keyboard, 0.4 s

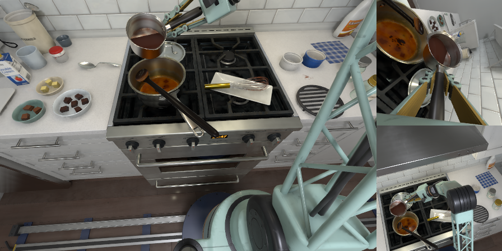R -75 322 640, -79 57 21, -42 -77 49, 23. Camera 523, 0 84 53, 100 0 0

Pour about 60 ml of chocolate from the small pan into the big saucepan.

> r1 s1 i1 x23
